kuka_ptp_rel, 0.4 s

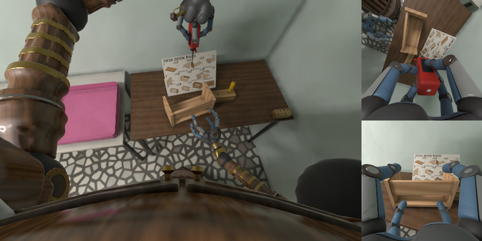R joints -61 -36 20 97 45 30 107, 517 -121 216, 91 41 -2, 28 -65 -71, 144, tips 0 -82 179, 81 0 179, 0 82 179, -81 0 179. L joints 15 90 -83 85 84 -96 -28, 736 -46 607, 10 2 -99, 12 99 4, 28, tips 0 24 176, 12 -15 171, -26 -24 175, -34 14 179. Torso joints 614. Base. Camera 97 -1 1076, 42 1 -91, 2 -100 0

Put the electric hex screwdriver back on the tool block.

R: PTP_REL {A1 1.36, A2 -1.28, A3 -0.79, A4 2.40, A5 0.38, A6 -0.89, A7 -0.79}
L: PTP_REL {A1 -0.03, A2 0.02, A3 0.01, A4 -0.06, A5 0.01, A6 -0.01, A7 -0.03}
L: GRIP(13.7)
L: SET_thumb({thumb_x 0.0, thumb_y 0.0, thumb_z -1.0})
L: SET_ring({ring_x 0.0, ring_y -1.0, ring_z -1.0})
